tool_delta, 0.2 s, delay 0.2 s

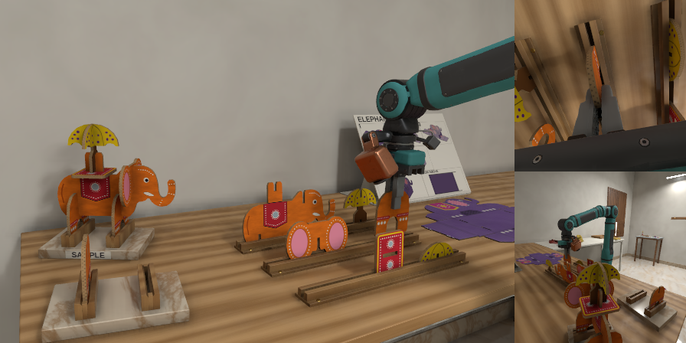R 305 245 897, 0 100 0, 47 0 -88, 6. Camera 348, 0 20 98, 100 -2 0

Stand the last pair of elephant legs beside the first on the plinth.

R445502433500500521494
